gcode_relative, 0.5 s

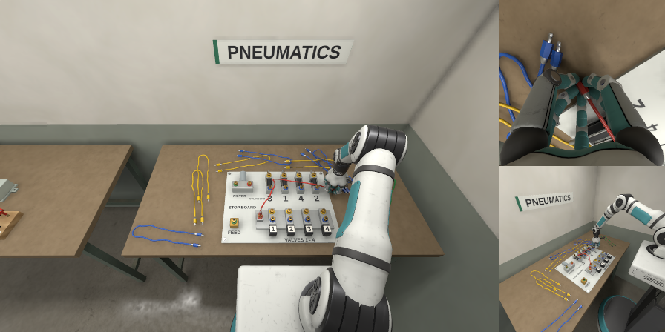R 621 -252 19, -1 -12 -99, 8 99 -12, 22, tips 0 -21 147, 14 -4 148, 11 15 147, -10 14 147, -13 -4 148. Base. Camera 20 185 933, 64 0 -77, 0 -100 0

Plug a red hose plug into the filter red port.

G91 G1 X0.0 Y-0.4 Z3.5 A0.0 B0.0 C0.0 S2.0
M100 (thumb) 0.0 7.7 -4.0
M100 (index) -10.4 3.3 -5.9
M100 (middle) -5.9 -8.9 -5.5
M100 (ring) 6.9 -9.9 -5.2
M100 (little) 7.6 2.3 -6.1
